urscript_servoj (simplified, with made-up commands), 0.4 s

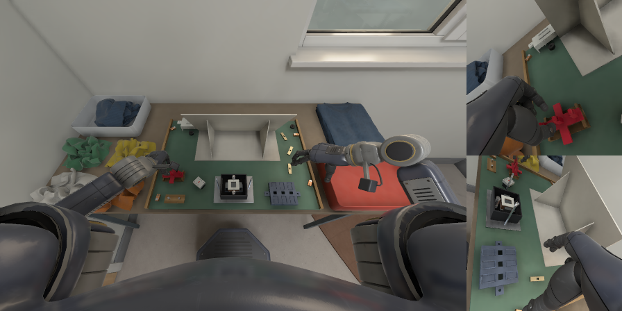R joints 99 61 -86 120 89 -78 -38, 341 -267 987, 0 0 -100, 57 82 0, 96, tips 16 -12 123, 23 106 124, 6 106 125, -10 40 66, -21 39 59. L joints 89 63 -117 121 22 -60 57, 398 272 889, 0 0 -100, -99 -11 0, 11, tips 15 -28 125, 15 -65 125, 6 -44 74, -10 -40 66, -21 -39 60. Torso joints 626. Base. Head 0 58. Camera 101 0 1472, 53 0 -85, 0 -100 0
right: servoj([1.7343, 1.0595, -1.5035, 2.0943, 1.5452, -1.3565, -0.6645])
right: rq_move(0)
right: set_thumb([0.016, -0.012, 0.123])
right: set_index([0.023, 0.106, 0.124])
right: set_middle([0.006, 0.106, 0.125])
right: set_ring([-0.010, 0.040, 0.066])
right: set_little([-0.021, 0.039, 0.059])
left: servoj([1.5611, 1.0939, -2.0438, 2.1158, 0.3864, -1.0551, 0.9928])
left: rq_move(225)
left: set_thumb([0.015, -0.028, 0.125])
left: set_index([0.015, -0.065, 0.125])
left: set_middle([0.006, -0.044, 0.074])
left: set_ring([-0.010, -0.040, 0.066])
left: set_little([-0.021, -0.039, 0.060])
set_torso([0.626])
set_base([0.000, 0.000, 0.0000])
set_head([-0.0017, 1.0139])

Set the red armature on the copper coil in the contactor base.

right: set_thumb([0.015, -0.012, 0.123])
right: set_ring([-0.010, 0.040, 0.065])
left: servoj([1.5789, 1.0421, -2.1081, 2.0561, 0.3098, -1.0025, 0.9985])
left: rq_move(224)
